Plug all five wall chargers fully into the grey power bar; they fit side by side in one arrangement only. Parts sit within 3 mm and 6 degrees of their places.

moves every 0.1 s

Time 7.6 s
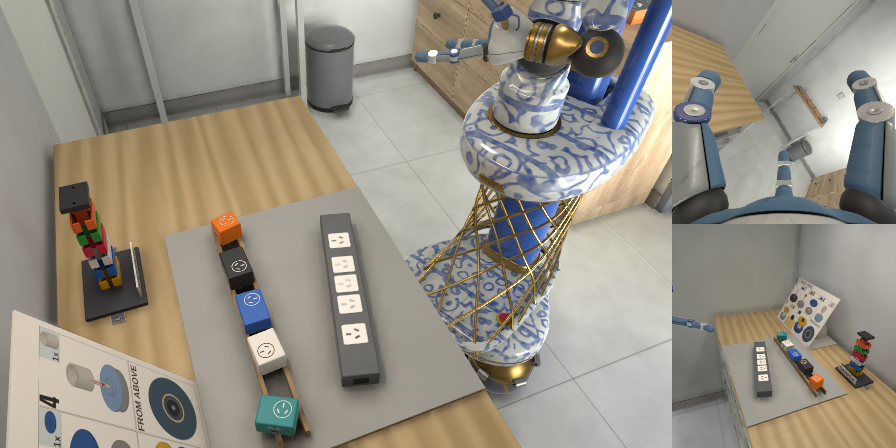C546 R546604470414507551548474584142t500418647i571541647m429541647e608543497

hold
B502501500
B509505500
B517511500
B525516500
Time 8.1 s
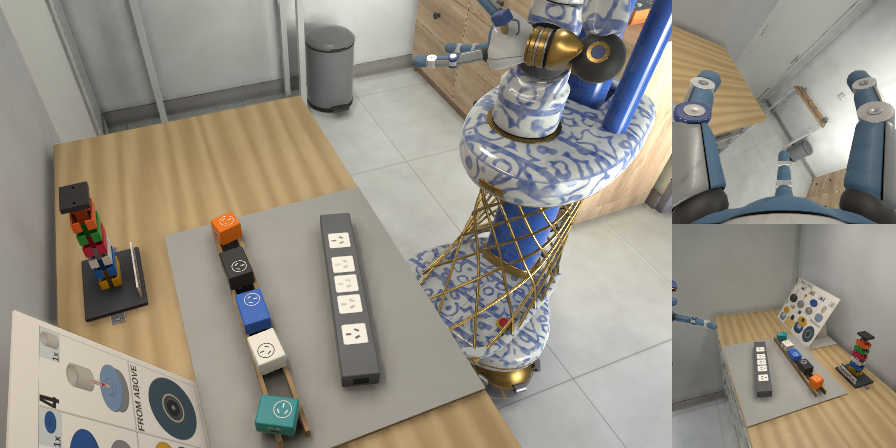C546 R545604464414507551547474584142t500418647i571541647m429541647e607543492

B532520500
B537524500
B541526500
B543528500
B544528500
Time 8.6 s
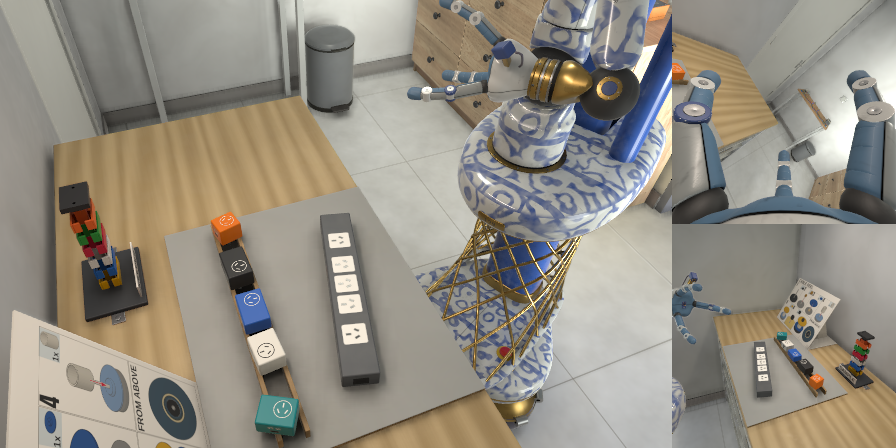C546 R540604439414507551548474584142t500418647i571541647m429541647e602543468

B544528500
B541526500
B536523500
B531520500
B525516500
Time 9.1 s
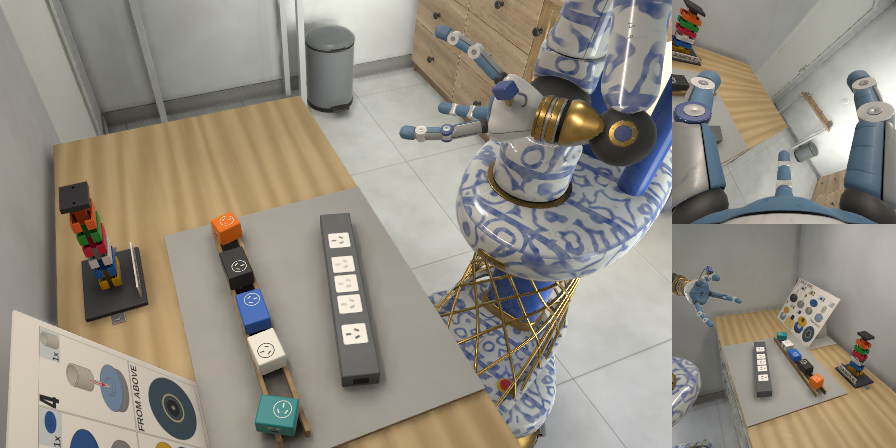C546 R535604415414507551548474584142t500418647i571541647m429541647e597543443

B517511500
B509505500
hold
hold
hold
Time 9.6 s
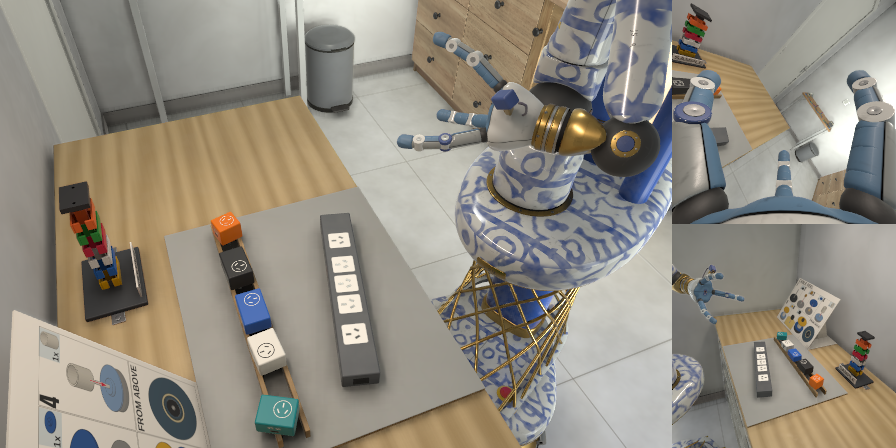C546 R534604411414507551548474584142t500418647i571541647m429541647e596543438

hold
hold
R498500499499502499500t500503500i497499500m503498500
R494499497498505497500t500509500i493496500m507496500
R487499494496512494500t500512500i490494500m510494500
R480499491493519491500t500510500i491494500m509495500
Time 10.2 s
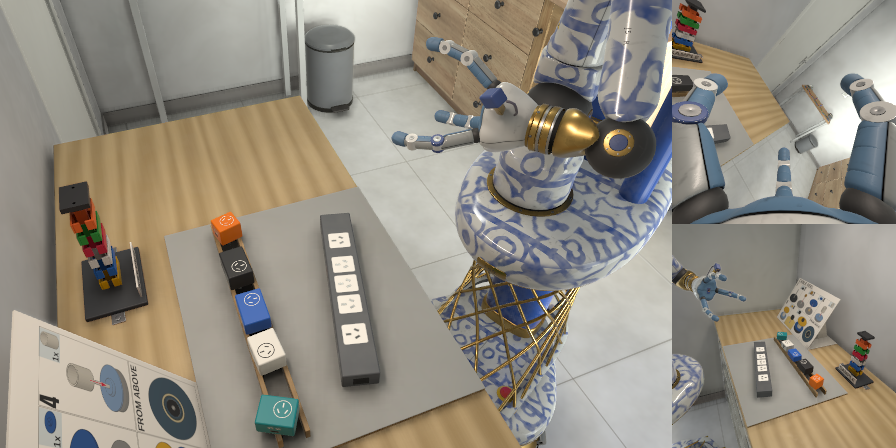C546 R532604410420513558554475580130t500427647i563537647m437537647e593543435

R474499488490524490500t500507500i491495500m509495500
R472499488489526490500t500505500i491495500m509495500
R472499488487526491500t500505500i491495500m509495500
R471499488486527492500t500506500i491495500m509495500
R471505489486527494500t500507500i491495500m509495500
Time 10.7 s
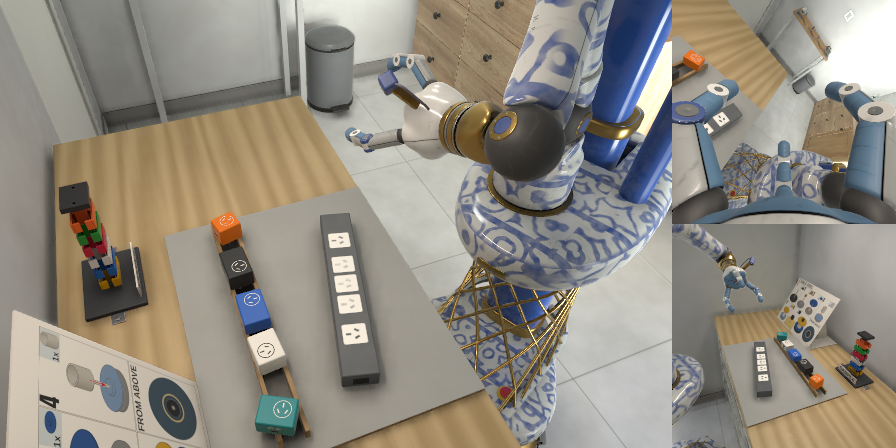C546 R518604404462542582583476550102t500438647i550529647m450529647e575547420

R471513489485526496500t500508500i491495500m509494500
R471522489484526498500t500508500i490494500m510494500
R471529490484526499500t500508500i491495500m509495500
R472531490484526501500t500508500i496497500m505498500
R472532490484527502500t500508500i497498500m503498500
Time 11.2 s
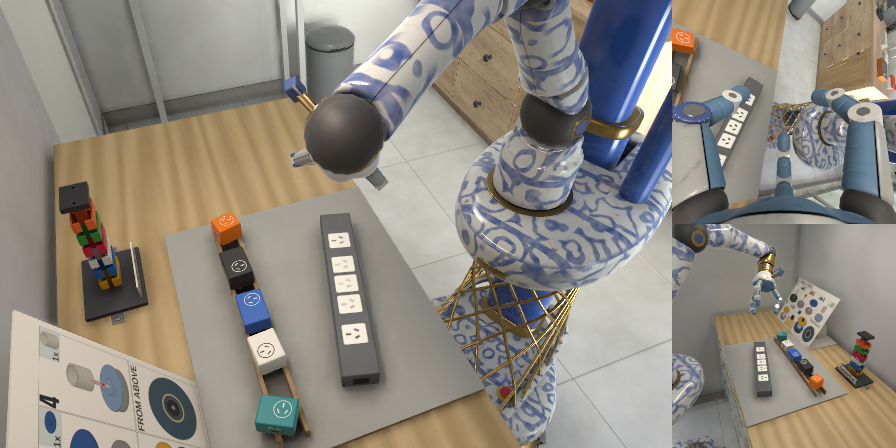C546 R503618397507567574598481509074t500450647i537521647m463521647e553559410

R472532490484527504500
R473532491484526506500t500506499i489494498m510494498
R474532491485527508500t500502500i499499500m501500500
R473532490485528509500t500504499i497499499m503499499
R473533490486527511500t500502500i504502500m496502500
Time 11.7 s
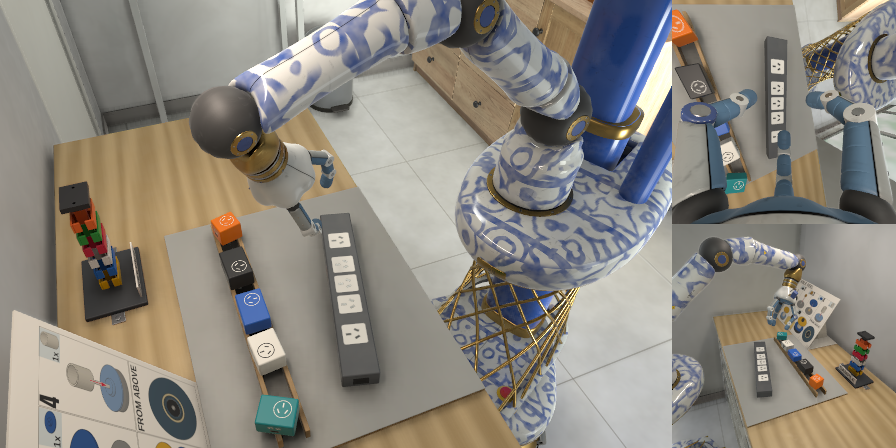C546 R489636391529586541592487462062t500458647i532518646m468519646e537571411

R474532491488527512500t500502500
R475531490489527513500
R475533489490527514500
R476532490491527516500
R476532489493527517500
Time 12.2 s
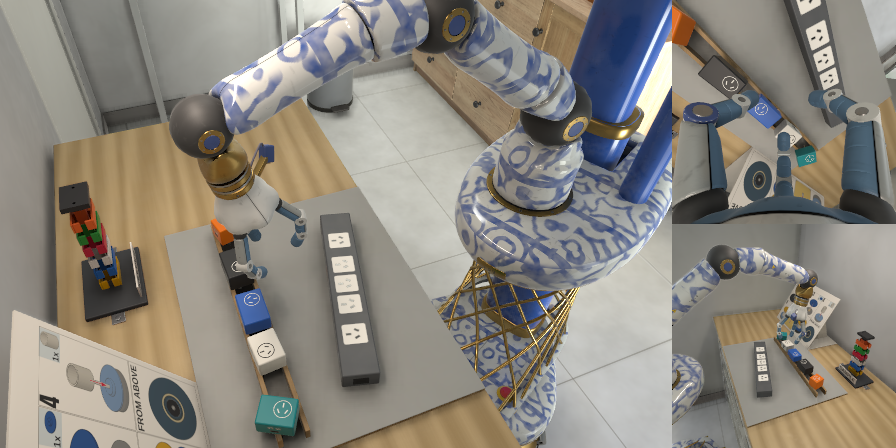C546 R474655385520598509563495423064t500460647i535520646m465520646e532574416

R478531490495525516500
R481530491496522514500
R488521493498515510500
R494512496499508506500
R498506498
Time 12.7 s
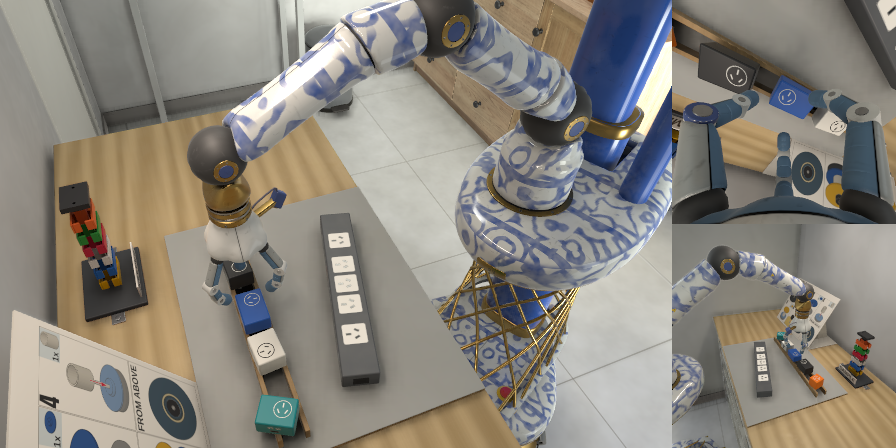C546 R465668380501600500534500406064t500460647i535520646m465520646e532575414

hold
hold
R501499499
hold
hold
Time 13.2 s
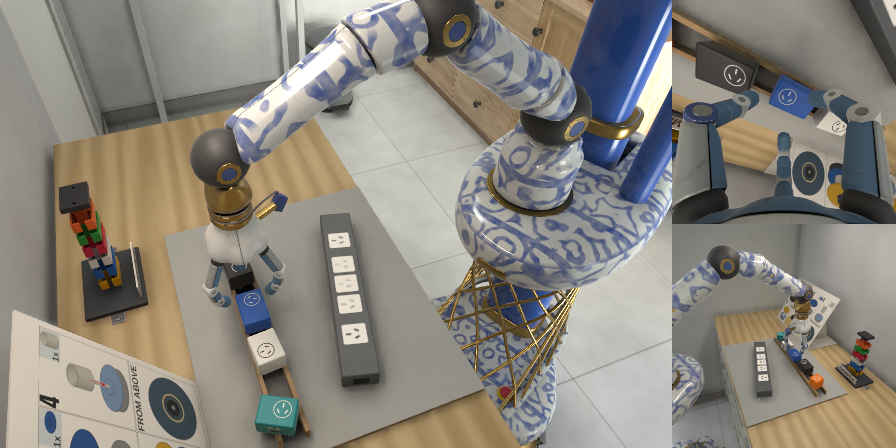C546 R465669380500600500534500406064t500460647i535520646m465520646e532575414

R503502497500499500500
R506506494500498500500
R505512495
R502518498500499500500
R500520500
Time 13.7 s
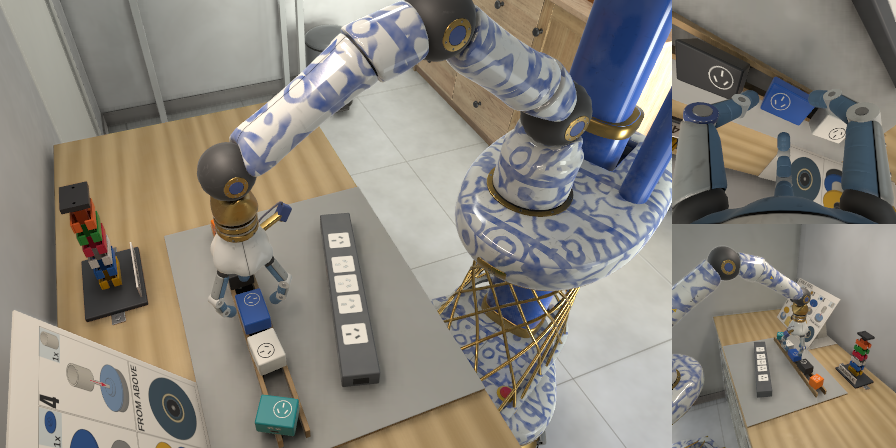C546 R466674378500600500536500407064t500460647i535520646m465520646e531576413

R500519500
R500514500
R500508500
R500503500
hold
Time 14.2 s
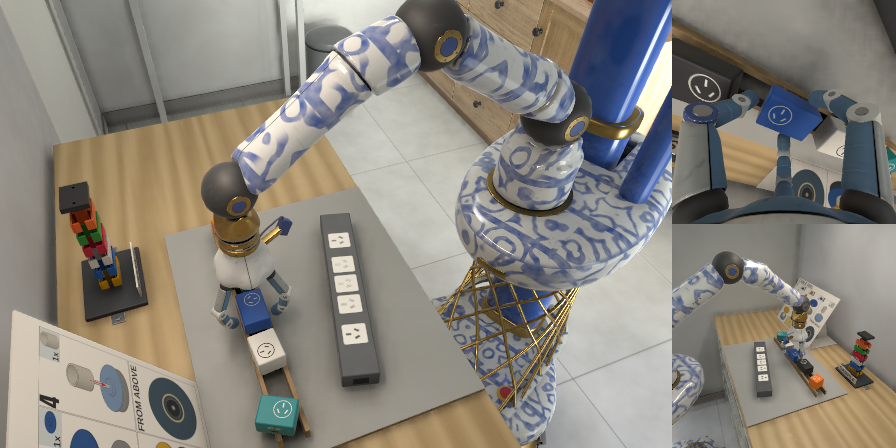C546 R466680378500600500536500407064t500460647i535520646m465520646e530579412

hold
Rt500505500i496498500m504498500
hold
Rt500505500i496498500m504498500
Rt500505500i496498500m504498500
Rt500505500i496498500m504498500
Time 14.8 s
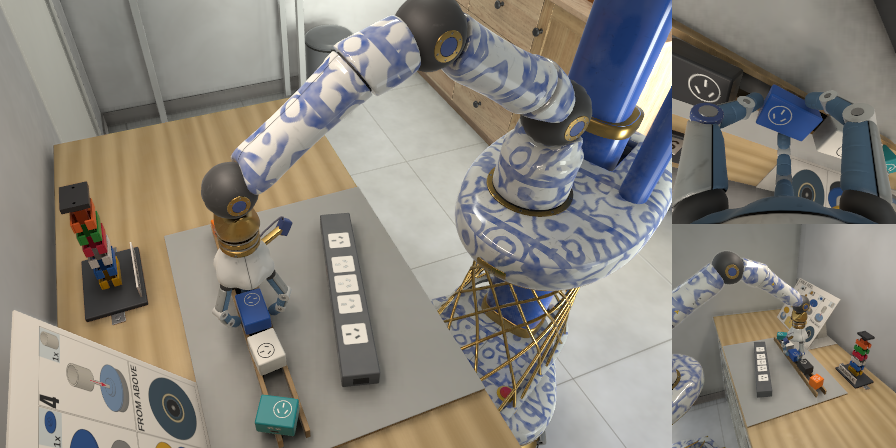C546 R466680378500600500536500407053t500466647i530517646m470517646e530579412

Rt500503500m504498500
Rt500503499i496498499m504498499
Rt500509497i488493496m512493496
Rt500515495i482489493m518490493
Rt500513496i484491494m516491494
Rt500511497i486492495m514492495
Rt500509497i488493496m512493496
Rt500507497i489494496m510494496
R500497500t500506498i491495497m508495497
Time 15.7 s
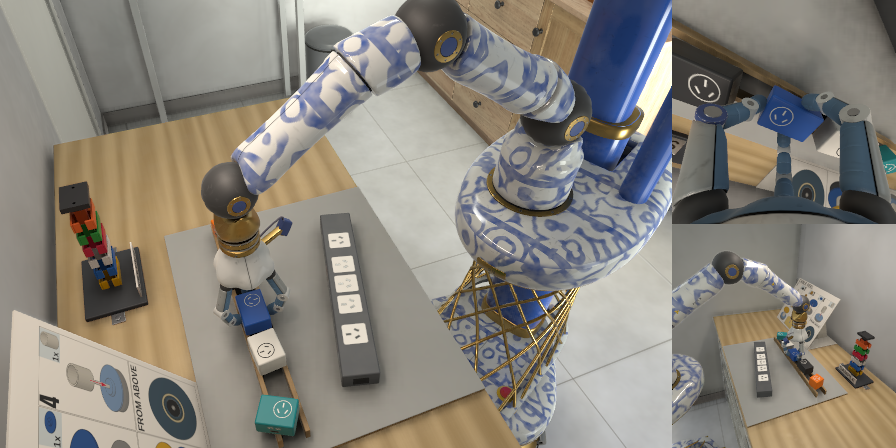C546 R466681378500600500536500407046t500470646i527516646m473516646e530579412

R500492500t500506498i492496497m508496497
R501482500500501500500t500507498i491495497m509496497
R501469501500502500500i490495497m510495497
R503463504500508500500t500508497i489494496m511494496
R507466508500519500500
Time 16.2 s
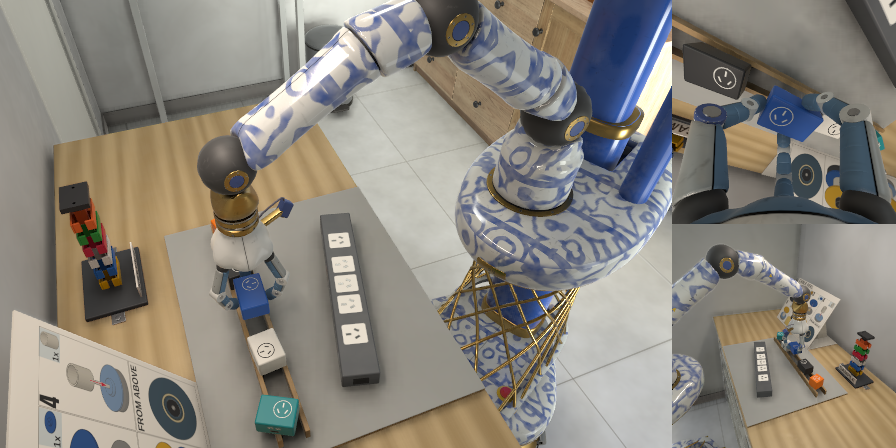C546 R467668379500600500530500405047t500470646i527516646m472516646e534573413

R511476511500529500500
R513488515500536500500i488494496m512494496
R514496517501539499500t500509498i487493496
R515499517501541499500t500509497i487493495m513494495
R515500516500541500500
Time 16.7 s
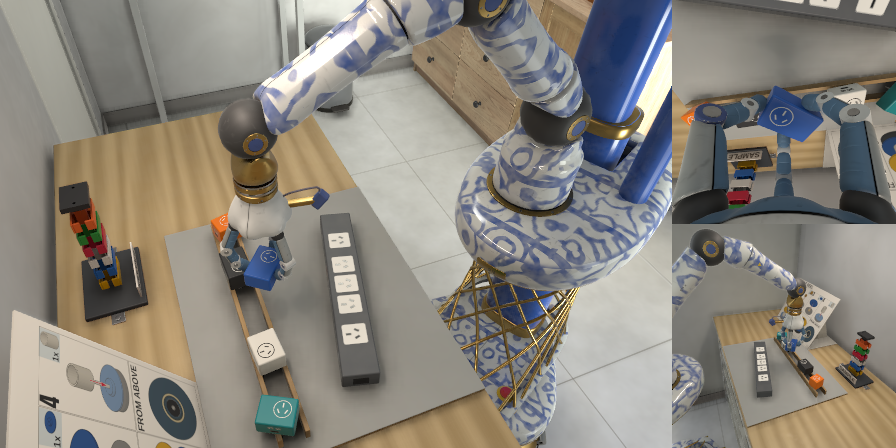C546 R474662387500600500464500407046t500470646i527516646m472516646e542565415

R515500516500541500500
R515499517500541499500m512494496
R515499517500541500500t500508498i488494496
R515500517500541500500
R515500517500541499500
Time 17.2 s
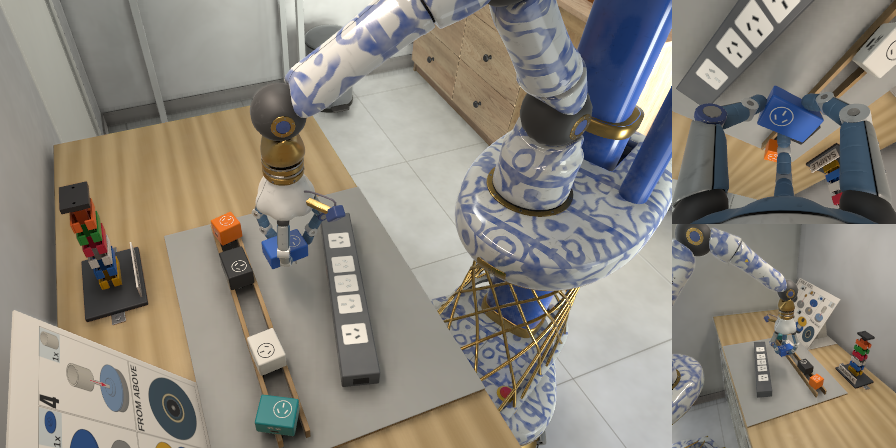C546 R482662396499600499408499461046t500470646i527516646m473516646e551559415

R515500517501541499500
R515499516501541500500i489494496m511495496
R516499516500541500500
R515499517500541500500t500507498i489495497m510495497
R515500517500541500500
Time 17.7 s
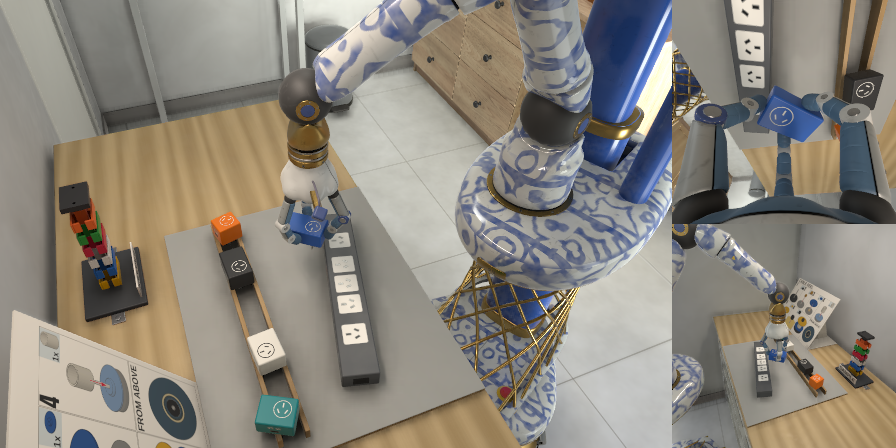C546 R491662406499600499407500538046t500470646i528516646m473516646e558554416

R516500516501541500500
R515499516501540500500i490495496
R515499516500541500500t500506498
R514502516500539500500
R513505515500535500500
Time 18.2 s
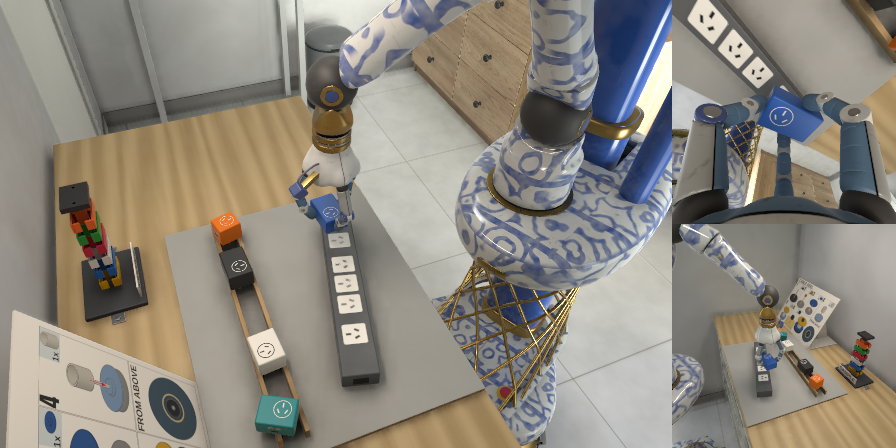C546 R499662415499600500461500592046t500470646i527516646m472516646e565551418

R510508511500528499500
R506509506501516499500t500508497i489494496m511495496
R502508503501507500500
Ri488494496
Rt500508497i487494496m512494496
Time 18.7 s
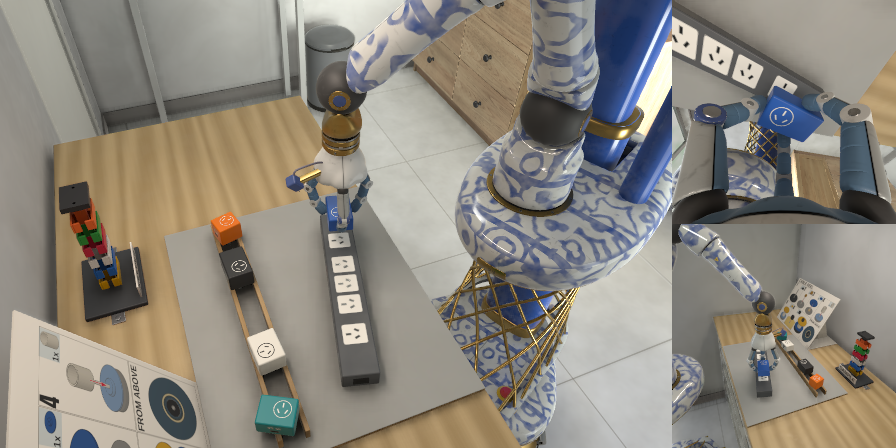C546 R502666418499600500489500599046t500470646i527516646m473516646e565551416

Rm513494496
Rt500509497
R500501500i486493495
R500503500m513493495
R500505500
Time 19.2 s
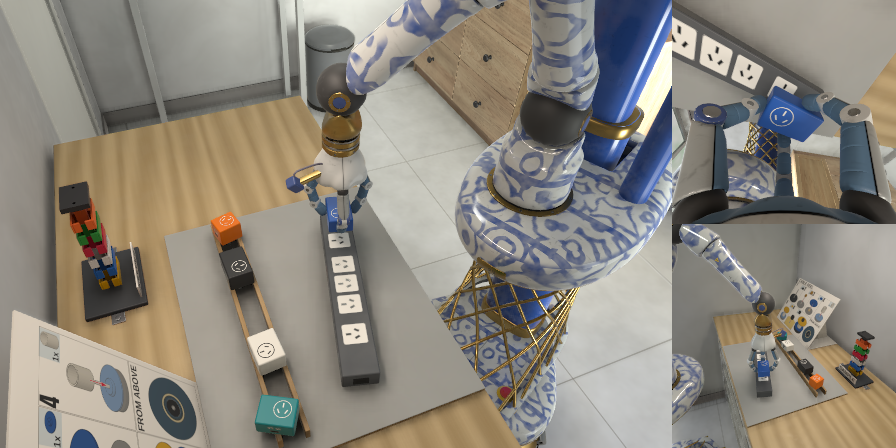C546 R502667418499600500489499599046t500470646i527516646m473516646e564552416

R500508501e495504493
R500510501
R500510500
R500509500
R500508500
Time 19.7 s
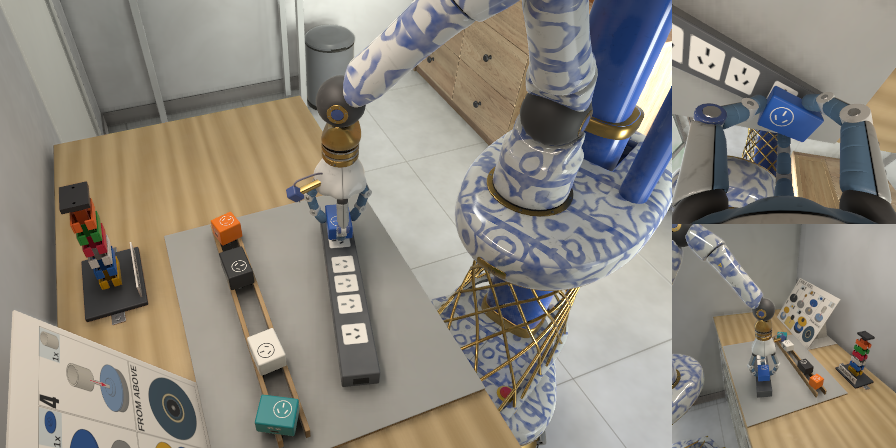C546 R502672419499600501489499599046t500470646i527516646m473516646e561554413

R500507500
R500505500
R500503500
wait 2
Rt500507498i489495497m510495497
R500499500t500502499i496498499m504498499
Rt500499500i501500500m499500500
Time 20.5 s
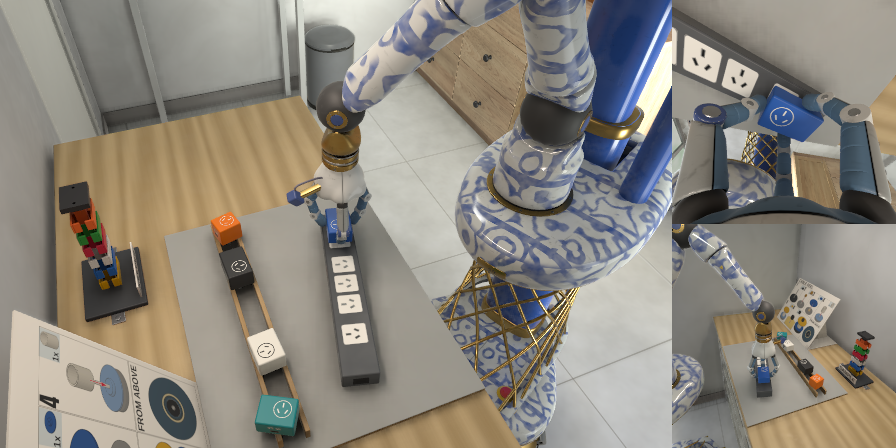C546 R502674419499600501488499599047t500470646i528516646m472516646e560555413

R500498500t500499500i501501500m499501500
R500493500t500498500i501501500m499501500
R500488500t500498500i502501500m499501500
R497485497t500494500i505503500m495503500
R494485494t500493500i505503500m494503500
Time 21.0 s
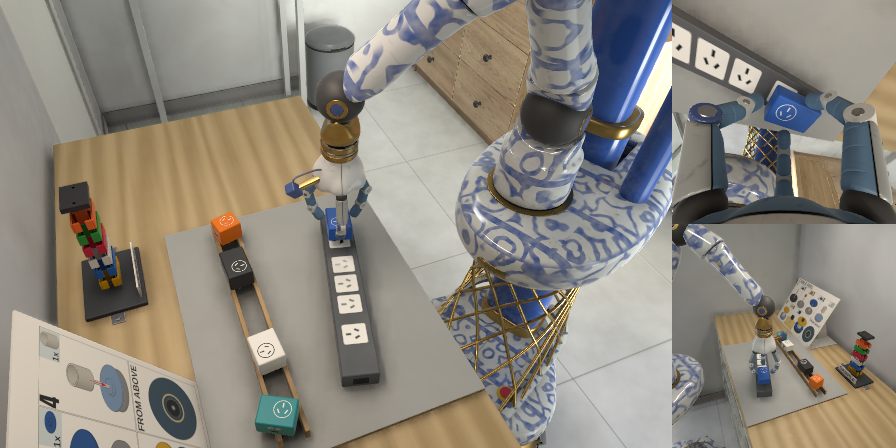C546 R501669418499600500488499599057t500464646i532519646m468518646e563553414

R486490488t500494500i504502500
R481497483500500499500t500496501
R483502485
R490505491m500501501
R495506496
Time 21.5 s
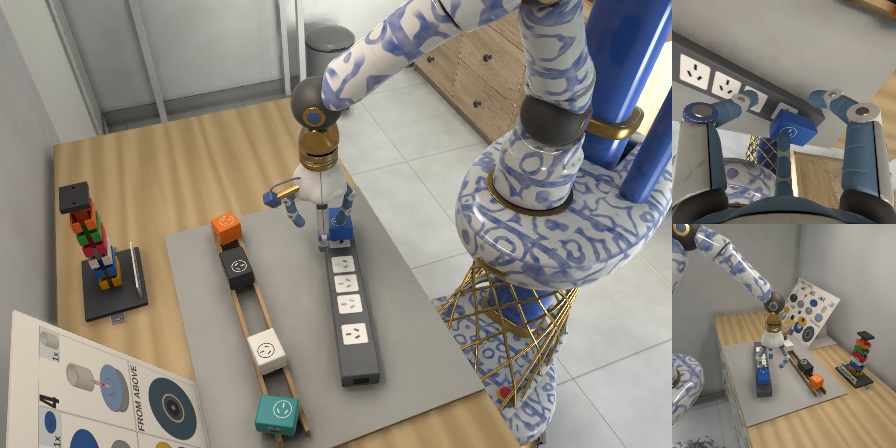C546 R494668411500600501488499599066t500459647i535520646m464521646e559557409

R499507499
R500508500
R500509500
R500509500
R501510501m497502501
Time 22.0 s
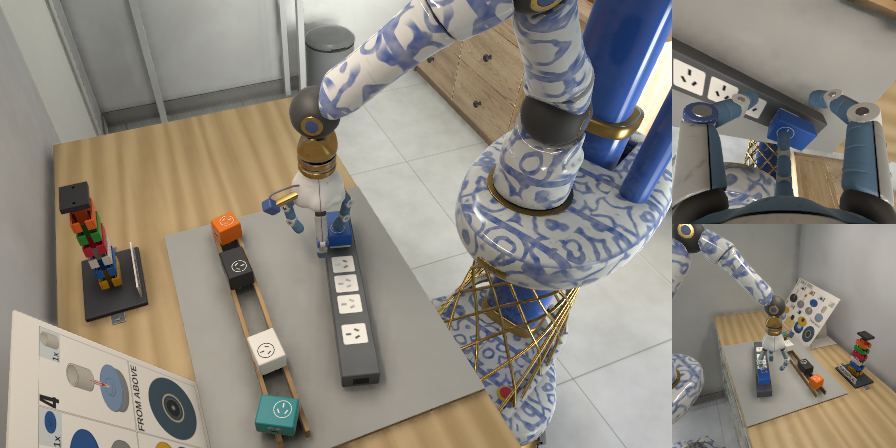C546 R493672411500600501488499599063t500459647i535520646m468518645e556558408

R501511501
R500511500m494503502
Rm494504503
R500508500
Rm493505504
hold
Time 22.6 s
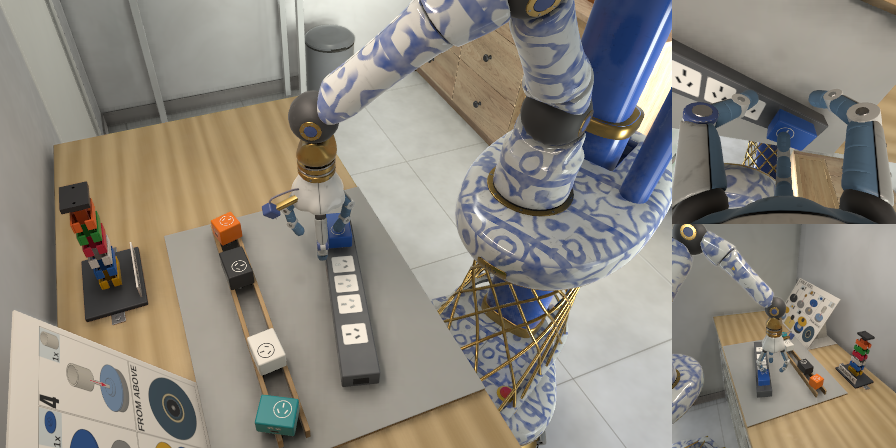C546 R493673411501600502488498599063t500459647i535520646m467519644e555559407

R500507500t500501500m496503504
R500501500m495503504
R500494500
R496490499498499502500m495504504
R489488496499497501500m499501501
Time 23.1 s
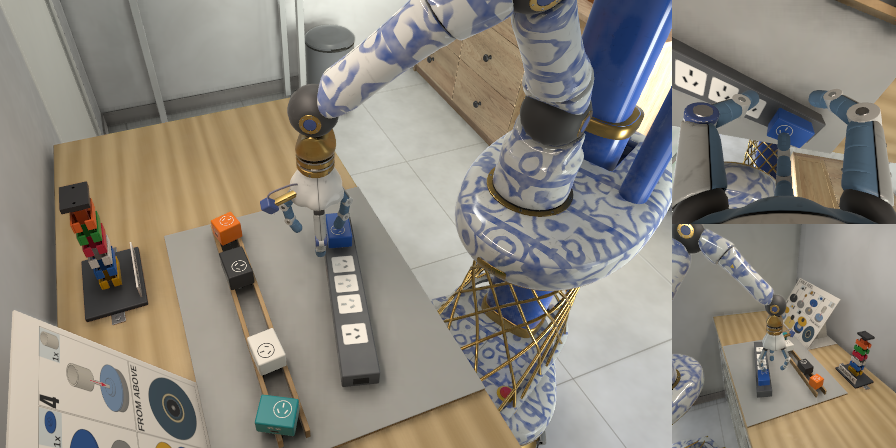C546 R492670410500600500487500599067t500460647i535520646m462522649e556558408

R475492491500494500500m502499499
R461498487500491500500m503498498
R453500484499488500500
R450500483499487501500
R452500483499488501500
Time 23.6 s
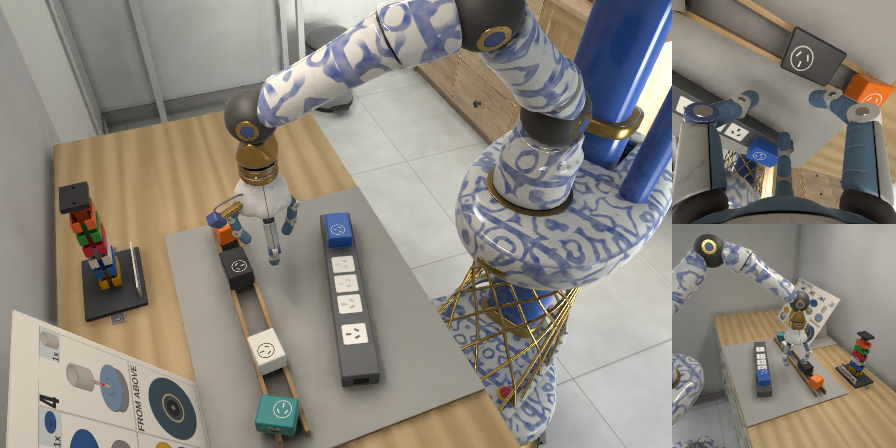C546 R469668402501600500468500595064t500460647i535520646m465520647e543569405

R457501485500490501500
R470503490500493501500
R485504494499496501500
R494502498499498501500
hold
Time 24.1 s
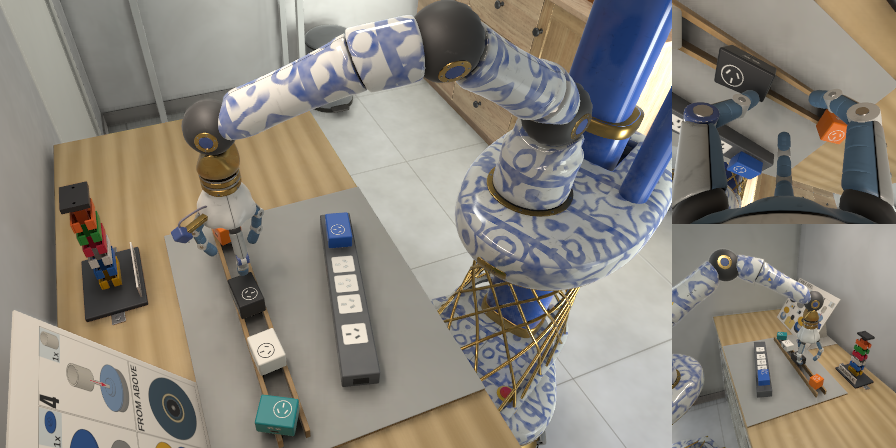C546 R458670398500600500459500591064t500460647i535520646m465520647e534579405

hold
hold
hold
R500498498500504500500
R501496496500509500500
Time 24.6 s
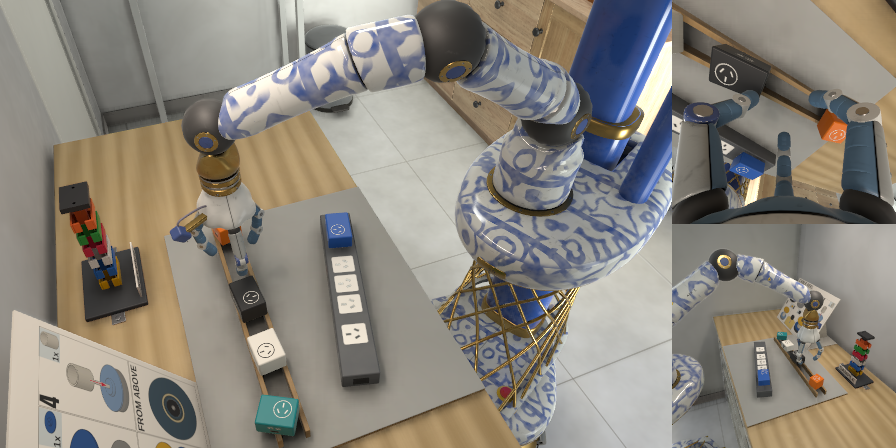C546 R458669398500600500463500593064t500460647i535520646m465520647e534579404

R503497492500520500500
R505499488500532500500
R506500485500539500500
R507500484501541500500
R506500484501540500500
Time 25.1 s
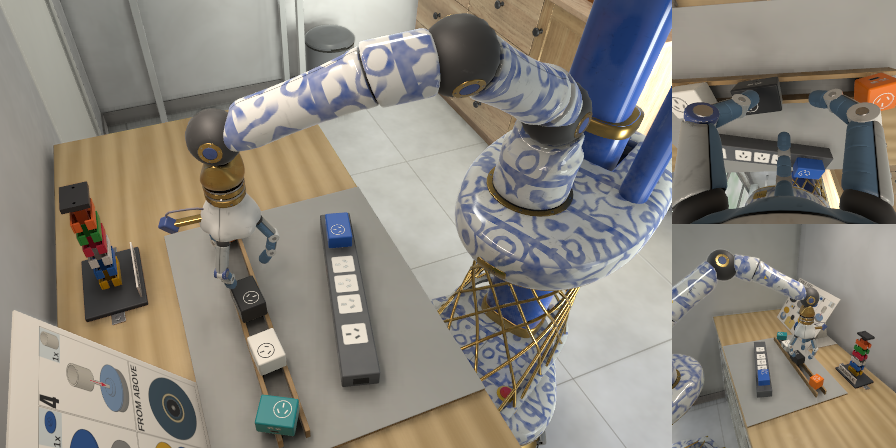C546 R461669390500600500527500596064t500460647i535520646m465520647e537580398

R505500486500536500500
R504503491500525500500
R502506496500513500500
R501505498500505500500
hold
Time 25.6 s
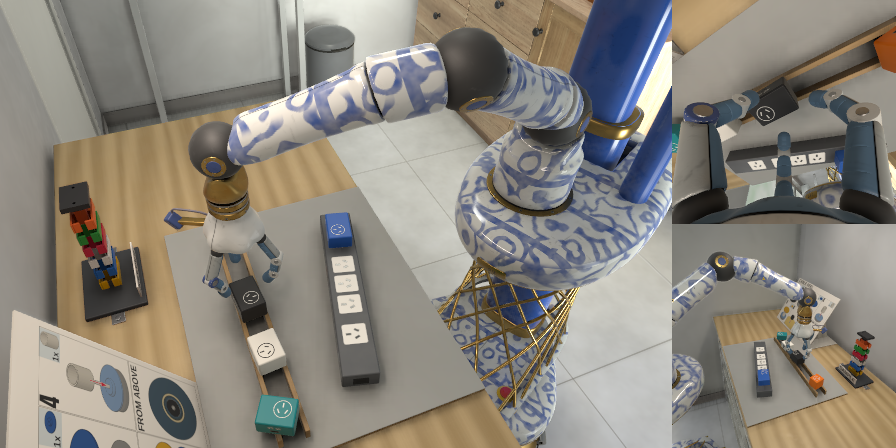C546 R463671387500600500557500582064t500460647i535520646m465520647e539582394

hold
hold
R500502496500499500500
R501504492500498501500
R501509493500498501500
R500513496500498500500
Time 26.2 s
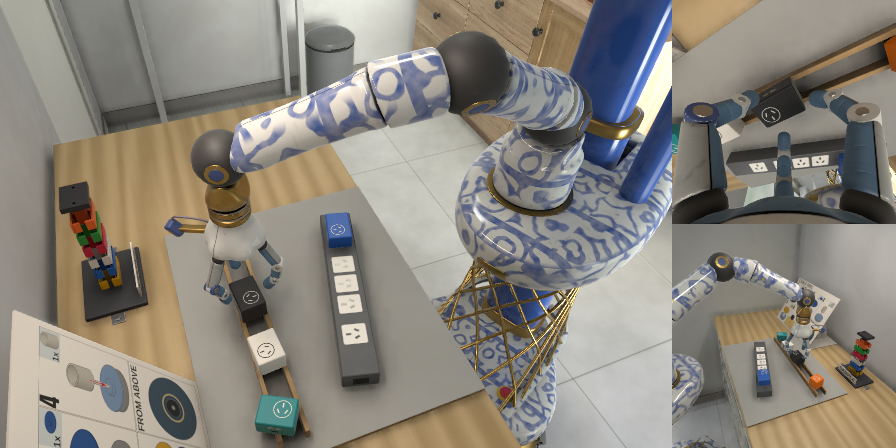C546 R463673384499600500555500583064t500460647i535520646m465520647e539583392

R499515498
R500514499t500503500i498499501m503498500
R501510500t500505500i493496501m504497500
R500505501t500505500i496498500m505497500
Rt500505500i495497500m505497500
